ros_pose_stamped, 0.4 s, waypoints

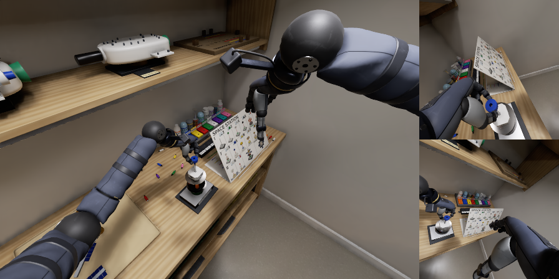R 492 -129 527, 0 0 -100, 100 0 0, 96, tips 15 -12 123, 21 106 124, 4 106 125, -13 107 122, -28 104 102. L 623 44 257, -13 -24 -96, -86 51 -1, 14, tips 15 -26 124, 16 -65 126, 7 -44 66, -10 -42 59, -21 -40 53. Base. Head -2 41. Camera 135 -3 776, 76 -3 -65, -3 -100 0
right_pose: {position: {x: 0.4921, y: -0.1290, z: 0.5275}, orientation: {x: -0.707, y: -0.707, z: 0.000, w: 0.000}}
right_gripper: {position: 0.0960}
right_thumb: {thumb_x: 0.0149, thumb_y: -0.0120, thumb_z: 0.1231}
right_index: {index_x: 0.0211, index_y: 0.1057, index_z: 0.1242}
right_middle: {middle_x: 0.0039, middle_y: 0.1063, middle_z: 0.1253}
right_ring: {ring_x: -0.0125, ring_y: 0.1067, ring_z: 0.1216}
right_little: {little_x: -0.0281, little_y: 0.1044, little_z: 0.1022}
left_pose: {position: {x: 0.6234, y: 0.0443, z: 0.2570}, orientation: {x: 0.492, y: -0.860, z: 0.072, w: 0.115}}
left_gripper: {position: 0.0138}
left_thumb: {thumb_x: 0.0150, thumb_y: -0.0257, thumb_z: 0.1242}
left_index: {index_x: 0.0155, index_y: -0.0653, index_z: 0.1257}
left_middle: {middle_x: 0.0068, middle_y: -0.0437, middle_z: 0.0664}
left_ring: {ring_x: -0.0102, ring_y: -0.0416, ring_z: 0.0586}
left_little: {little_x: -0.0214, little_y: -0.0404, little_z: 0.0532}
base: {forward: 0.0000, left: 0.0000, turn_left: 0.000}
head: {pan: -0.034, tilt: 0.710}

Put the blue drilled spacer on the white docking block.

right_pose: {position: {x: 0.4922, y: -0.1293, z: 0.5274}, orientation: {x: -0.707, y: -0.707, z: 0.000, w: 0.000}}
left_pose: {position: {x: 0.6232, y: 0.0439, z: 0.2389}, orientation: {x: 0.492, y: -0.860, z: 0.071, w: 0.115}}
left_gripper: {position: 0.0000}
left_thumb: {thumb_x: 0.0151, thumb_y: -0.0305, thumb_z: 0.1232}
left_index: {index_x: 0.0161, index_y: -0.0601, index_z: 0.1246}
left_middle: {middle_x: 0.0068, middle_y: -0.0437, middle_z: 0.0666}
left_ring: {ring_x: -0.0104, ring_y: -0.0416, ring_z: 0.0585}
left_little: {little_x: -0.0209, little_y: -0.0404, little_z: 0.0533}
base: {forward: -0.0002, left: 0.0000, turn_left: 0.000}
